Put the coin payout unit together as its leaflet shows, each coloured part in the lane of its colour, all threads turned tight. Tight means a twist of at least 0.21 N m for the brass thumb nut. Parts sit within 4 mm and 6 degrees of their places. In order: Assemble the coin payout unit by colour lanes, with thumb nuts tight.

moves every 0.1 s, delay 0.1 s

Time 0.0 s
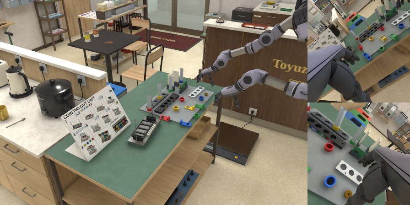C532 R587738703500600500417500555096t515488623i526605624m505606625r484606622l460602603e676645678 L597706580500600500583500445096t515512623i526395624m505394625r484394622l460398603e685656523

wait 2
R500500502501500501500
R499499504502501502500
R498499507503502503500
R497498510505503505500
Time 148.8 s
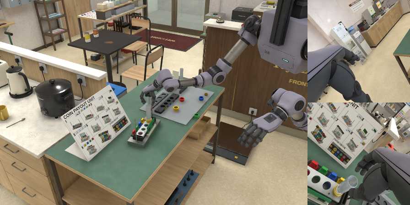C532 R483721616498600499409498541042t515518624i523575626m505575625r489540566l473538559e586681623 L594680470468594489584533542096t515512623i526395624m505394625r484394622l460398603e684696513

R497479530500508499500
R497484528500507499500
R498490520500505499500
hold
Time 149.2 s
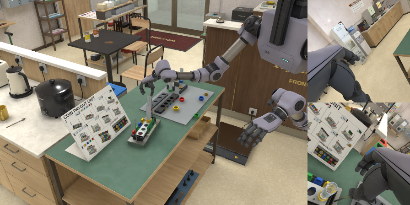C532 R482711626498600499413499549042t515518624i523575626m505575625r489540566l473538559e583679629 L594680470468594489584533542096t515512623i526395624m505394625r484394622l460398603e684696513

R500498502
hold
R500500500
B498498496
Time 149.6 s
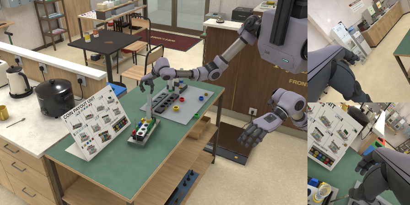C532 R482710629499600499414500551042t515518624i523575626m505575625r489540566l473538559e582679631 L594680470468594489584533542096t515512623i526395624m505394625r484394622l460398603e684696513

B491492485
B482484470
B473476454
B465469441
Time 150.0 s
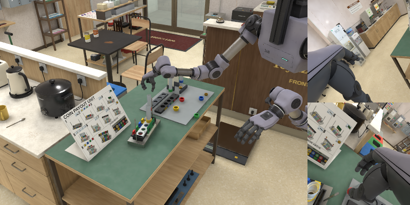C532 R485710640499600499416500555042t515518624i523575626m505575625r489540566l473538559e586679638 L590680477468594490586534539096t515512623i526395624m505394625r484394622l460398603e683696516

B459464431
B456462426
B456463426
B457464428
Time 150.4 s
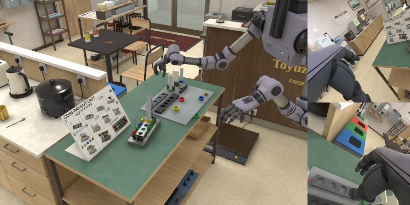C532 R507710693499600499428500569042t515518624i523575626m505575625r489540566l473538559e606679672 L581680513467594497592533523096t515512623i526395624m505394625r484394622l460398603e679696534

B462468438
B469474449
B477480461
B488489477
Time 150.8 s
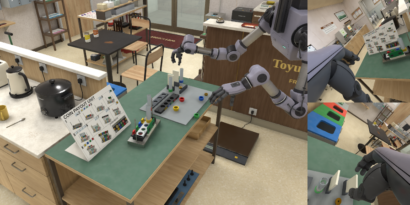C532 R539710739498600499442500581042t515518624i523575626m505575625r489540566l473538559e632679701 L579680549467594503594533505096t515512623i526395624m505394625r484394622l460398603e678696552

hold
hold
hold
hold
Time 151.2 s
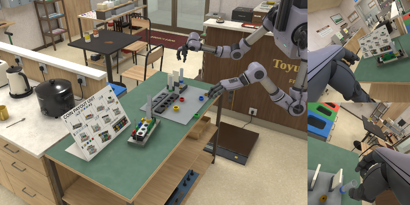C532 R547710748498600499445500583042t515518624i523575626m505575625r489540566l473538559e638679706 L578680556467594504594533501096t515512623i526395624m505394625r484394622l460398603e678696555

hold
hold
R502504510500503500500
R503508520500505499500
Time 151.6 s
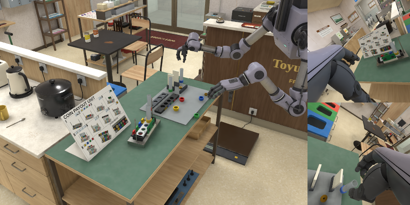C532 R546710748499600500445500583042t515518624i523575626m505575625r489540566l473538559e638679706 L578680556467594504594533501096t515512623i526395624m505394625r484394622l460398603e678696555

R504512529500507499500
R504514530500508499500
R504519522500507500500
R503522513501504500500
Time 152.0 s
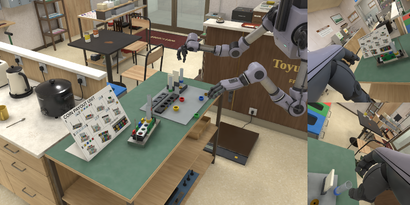C532 R548714758500600499453501588042t515518624i523575626m505575625r489540566l473538559e637676710 L578680556466594504594533501096t515512623i526395624m505394625r484394622l460398603e679696555

R501518504
R500512501
hold
R500502500
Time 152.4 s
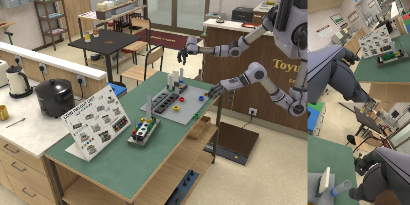C532 R549721761500600500456500590042t515518624i523575626m505575625r489540566l473538559e637676711 L578680556467594504594533501096t515512623i526395624m505394625r484394622l460398603e679696555

hold
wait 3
R499500499
hold
hold
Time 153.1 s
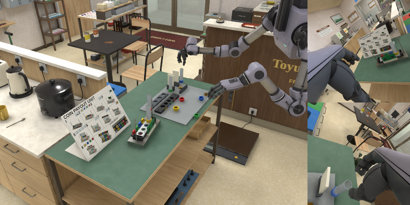C532 R549722761500600500456500590042t515518624i523575626m505575625r489540566l473538559e637676710 L578680556467594504594533501096t515512623i526395624m505394625r484394622l460398603e678696555

hold
R500508500
R501517500
R501524500
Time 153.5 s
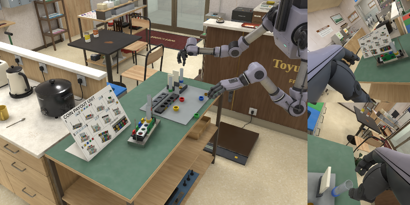C532 R548724761500600500456500590042t515518624i523575626m505575625r489540566l473538559e636676710 L578680556466594504594533501096t515512623i526395624m505394625r484394622l460398603e678696555

R501526500
R500523500
R500519500
R500513500
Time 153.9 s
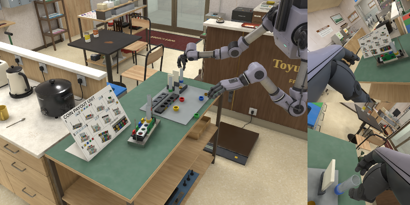C532 R549733761500600500456500590042t515518624i523575626m505575625r489540566l473538559e636676709 L578680556467594504594533501096t515512623i526395624m505394625r484394622l460398603e678696555

R500508500
R500504500
hold
hold
